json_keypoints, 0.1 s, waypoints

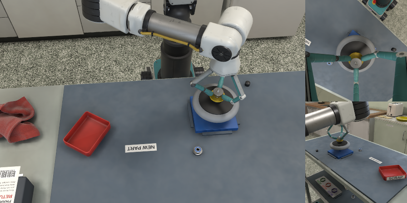R 568 37 107, 0 0 -100, -10 100 0, 32, tips 0 -22 167, 19 11 167, -19 11 167. Camera 1156 -205 928, -58 4 -81, 9 100 -2
{"arm": {"points": [568.1, 36.7, 226.9, 570.9, 11.3, 106.8, 565.7, 62.9, 107.0], "thumb": [0.0, -22.4, 166.9], "index": [19.2, 11.0, 166.9], "middle": [-19.4, 11.3, 167.3]}}

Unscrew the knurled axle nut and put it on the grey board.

{"arm": {"points": [567.7, 36.1, 226.2, 573.8, 20.9, 106.2, 561.7, 52.4, 106.3], "thumb": [0.0, -22.7, 167.1], "index": [14.6, 8.7, 167.0], "middle": [-18.8, 9.9, 167.4]}}
